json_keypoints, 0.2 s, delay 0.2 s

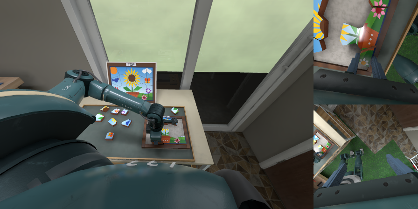R 362 -316 1281, 0 0 -100, 0 -100 0, 110. L 333 192 823, 0 0 -100, -86 -52 0, 32. Base. Head 32 46. Camera 98 43 1368, 59 37 -72, 53 -85 0
{"right": {"points": [361.7, -316.2, 1401.0, 361.7, -251.1, 1281.1, 361.7, -381.1, 1280.9]}, "left": {"points": [332.7, 192.5, 943.3, 310.5, 179.1, 823.3, 355.1, 205.9, 823.3]}, "base": [0.0, 0.0, 0.000], "head": [0.557, 0.802]}

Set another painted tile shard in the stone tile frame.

{"left": {"points": [332.0, 189.3, 933.9, 314.0, 178.5, 813.9, 350.3, 200.1, 813.9]}, "base": [-0.2, 0.2, 0.000], "head": [0.556, 0.801]}
